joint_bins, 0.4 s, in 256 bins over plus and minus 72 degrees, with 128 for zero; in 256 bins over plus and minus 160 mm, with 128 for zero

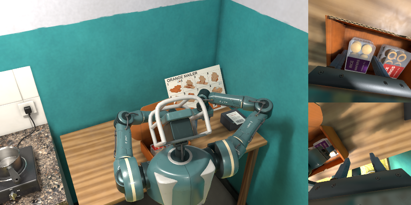R joints 132 58 -120 116 -69 87 -128, 391 -262 161, 0 -1 -100, 0 -100 1, 59. L joints 106 -6 -110 80 -70 73 -87, 414 -105 51, -1 0 -100, -22 98 0, 73. Torso joints 290. Base. Camera -777 306 1252, 79 -20 -58, -27 -96 -3

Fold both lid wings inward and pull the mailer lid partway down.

128 128 128 128 128 128 128 138 131 129 131 128 131 132 128 168 128 128 128 128
